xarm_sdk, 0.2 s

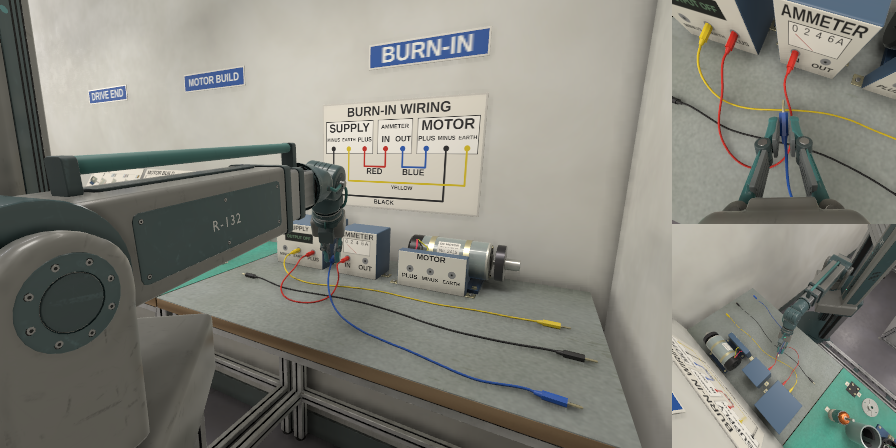R 373 563 96, 17 53 -83, 95 -31 -1, 11. Base. Camera 238 -257 337, 17 97 -19, 99 -17 0
arm.set_servo_cartesian([372.5, 563.1, 96.3, -179.3, -33.8, 71.5])
arm.set_gripper_position(96)
base.move(0.0, 0.0, 0.0)

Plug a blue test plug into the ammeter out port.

arm.set_servo_cartesian([402.9, 575.6, 92.2, -180.2, -34.0, 59.0])
arm.set_gripper_position(0)
